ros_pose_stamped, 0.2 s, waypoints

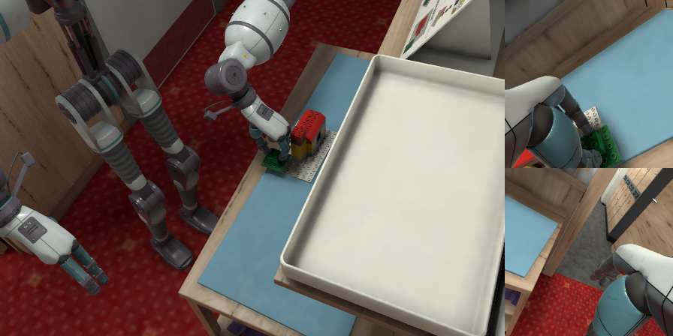R 428 -436 249, 1 1 -100, 100 1 1, 119, tips 21 -14 152, 30 130 154, 6 130 155. L 504 114 77, 3 1 -100, -98 -21 -3, 13, tips 21 -35 153, 24 -81 155, 9 -55 79. Base. Camera 1047 -470 1096, -44 40 -80, 78 62 -12
right_pose: {position: {x: 0.4283, y: -0.4357, z: 0.2487}, orientation: {x: 0.703, y: 0.711, z: 0.004, w: 0.000}}
right_gripper: {position: 0.1190}
right_thumb: {thumb_x: 0.0213, thumb_y: -0.0135, thumb_z: 0.1519}
right_index: {index_x: 0.0299, index_y: 0.1296, index_z: 0.1536}
right_middle: {middle_x: 0.0058, middle_y: 0.1303, middle_z: 0.1545}
left_pose: {position: {x: 0.5045, y: 0.1139, z: 0.0766}, orientation: {x: -0.776, y: 0.630, z: -0.008, w: 0.015}}
left_gripper: {position: 0.0126}
left_thumb: {thumb_x: 0.0212, thumb_y: -0.0350, thumb_z: 0.1528}
left_index: {index_x: 0.0236, index_y: -0.0809, index_z: 0.1548}
left_middle: {middle_x: 0.0089, middle_y: -0.0552, middle_z: 0.0788}
base: {forward: 0.0000, left: 0.0000, turn_left: 0.000}

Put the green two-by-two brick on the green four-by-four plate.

right_pose: {position: {x: 0.4282, y: -0.4355, z: 0.2488}, orientation: {x: 0.703, y: 0.711, z: 0.004, w: 0.000}}
right_thumb: {thumb_x: 0.0213, thumb_y: -0.0134, thumb_z: 0.1520}
right_index: {index_x: 0.0300, index_y: 0.1295, index_z: 0.1536}
left_pose: {position: {x: 0.5045, y: 0.1142, z: 0.0732}, orientation: {x: -0.777, y: 0.629, z: -0.006, w: 0.019}}
left_gripper: {position: 0.0000}
left_thumb: {thumb_x: 0.0233, thumb_y: -0.0540, thumb_z: 0.1478}
left_index: {index_x: 0.0263, index_y: -0.0622, index_z: 0.1494}
left_middle: {middle_x: 0.0089, middle_y: -0.0562, middle_z: 0.0788}
